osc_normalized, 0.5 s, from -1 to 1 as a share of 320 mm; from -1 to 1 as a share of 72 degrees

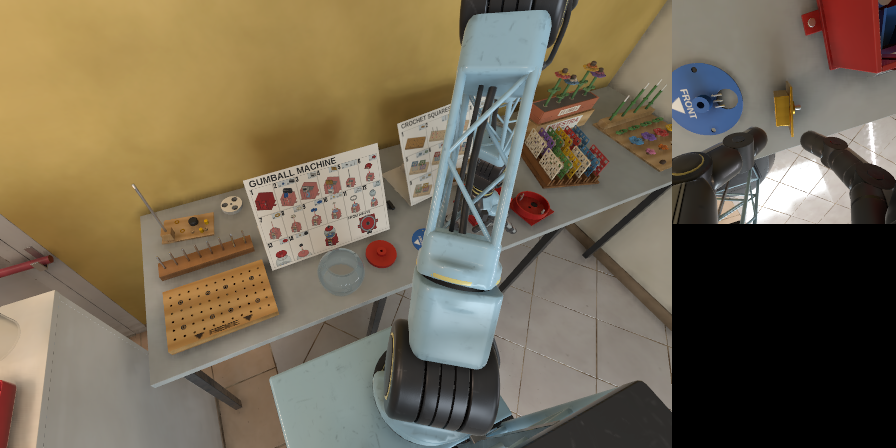R 419 -440 89, -3 -9 -99, -34 -93 10, 33, tips 0 -29 176, 30 125 157, 0 27 178, -30 125 157. Base. Camera 9 175 920, 56 -23 -80, -38 -93 0

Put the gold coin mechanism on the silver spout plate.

[-0.005, -0.014, -0.130, 0.000, 0.000, 0.011, 0.55, 0.000, 0.000, 0.000, 0.000, 0.000, 0.000, 0.000, 0.000, 0.000, 0.000, 0.000, 0.000, 0.000, 0.000, 0.000]
